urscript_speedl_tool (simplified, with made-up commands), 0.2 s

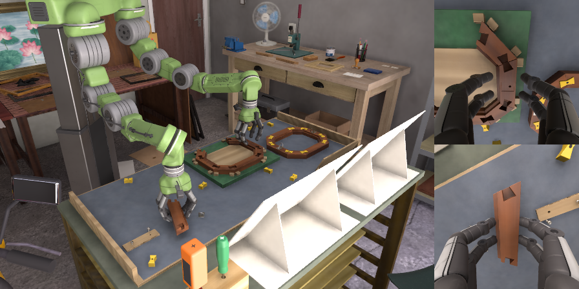R -136 695 878, 0 100 0, -95 0 -32, 34, tips 18 -24 146, 18 26 146, -18 26 146, -18 -25 146. L 125 684 1364, 0 100 0, 77 0 64, 47, tips 18 31 146, 18 -31 146, -18 -31 146, -18 31 146. Base. Camera 1633, -1 46 89, 100 2 0

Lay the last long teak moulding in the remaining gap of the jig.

right: speedl(in_tool([-0.118, -0.074, -0.104, 0.01, 0.00, 0.33]), a=5)
right: rq_move(215)
right: set_thumb([0.000, 0.000, 0.000])
right: set_index([0.000, 0.000, 0.000])
right: set_middle([0.000, 0.000, 0.000])
right: set_ring([0.000, 0.000, 0.000])
left: speedl(in_tool([0.071, 0.063, -0.028, 0.00, 0.00, 0.87]), a=5)
left: rq_move(160)
left: set_thumb([0.000, 0.000, 0.000])
left: set_index([0.000, 0.000, 0.000])
left: set_middle([0.000, 0.000, 0.000])
left: set_ring([0.000, 0.000, 0.000])
set_base([0.000, 0.000, 0.00])
